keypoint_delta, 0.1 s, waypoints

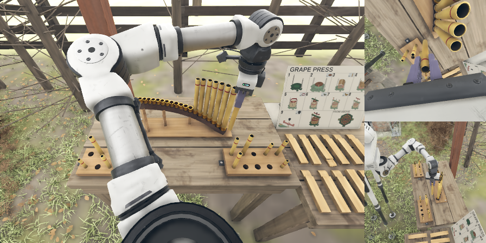R 187 377 418, 1 100 0, 34 -1 94, 16. Base. Head 0 49. Camera 631, 0 75 66, 100 0 0

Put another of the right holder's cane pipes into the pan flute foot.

R449483522505499515494499485 B500500500 E496500
